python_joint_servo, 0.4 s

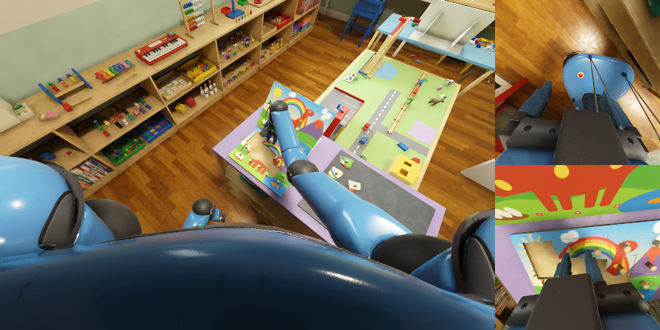R joints -15 40 53 0 -92 45, 642 -68 838, 0 0 -100, -50 -87 0, 28. L joints -11 -34 119 0 -84 11, 216 190 726, 0 0 -100, 0 -100 0, 94. Torso joints 674. Base. Camera 94 7 1580, 46 5 -89, 11 -99 0
right.servo_j([-0.256, 0.698, 0.918, 0.001, -1.612, 0.777])
right.gripper.move(0.028)
left.servo_j([-0.187, -0.600, 2.072, 0.000, -1.472, 0.187])
left.gripper.move(0.094)
torso.move(0.674)
base.move(0.000, 0.000, 0.000)

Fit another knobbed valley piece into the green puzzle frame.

right.servo_j([-0.140, 0.458, 1.330, 0.003, -1.789, 0.433])
